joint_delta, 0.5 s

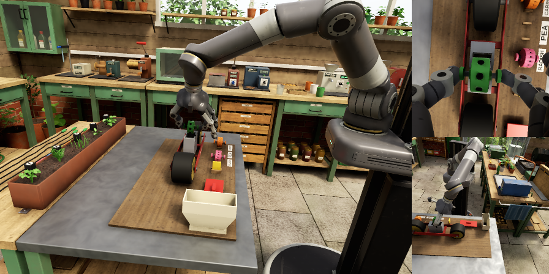R joints -56 49 -53 89 -2 64 156, 668 111 177, 16 -39 -91, -97 -24 -7, 52, tips 0 -39 175, 30 94 177, 0 36 177, -30 94 177. Torso joints 769. Camera 349 984 500, 26 -89 -37, -95 -30 6

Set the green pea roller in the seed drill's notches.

R520526528497512477513485t500539485i500500500m500444472r500500500
